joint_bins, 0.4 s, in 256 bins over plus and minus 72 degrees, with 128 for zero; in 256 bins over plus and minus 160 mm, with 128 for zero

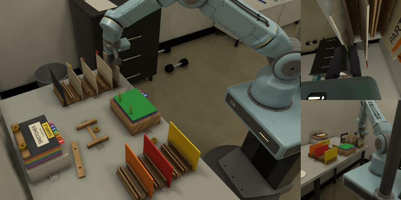R joints 29 54 -13 77 -10 46 30, 569 -416 873, 5 -25 -97, 98 18 0, 19. Torso joints 518. Base. Camera 806 508 1507, -32 -67 -67, -92 39 5

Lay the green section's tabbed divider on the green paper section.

128 128 128 128 128 128 128 0 128 128 128 128
